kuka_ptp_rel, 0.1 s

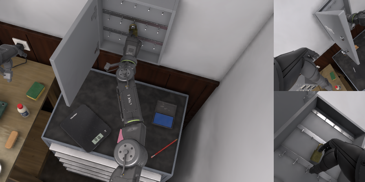R joints 100 6 -112 34 15 -19 105, 851 -79 435, 79 15 -60, 61 -3 79, 36, tips 12 6 106, 13 72 107, 5 37 58, -8 34 52, -17 34 47. L joints 159 36 -131 84 119 -73 35, 525 220 575, 0 0 -100, -100 0 0, 81, tips 13 10 103, 18 -89 104, 3 -89 105, -11 -90 102, -24 -88 86. Torso joints 922. Camera 170 -210 1351, 45 4 -89, 26 -96 9

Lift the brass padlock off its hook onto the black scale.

R: GRIP(36.6)
R: SET_thumb({thumb_x 0.0, thumb_y 3.2, thumb_z -0.1})
R: SET_index({index_x -0.2, index_y -4.3, index_z -0.2})
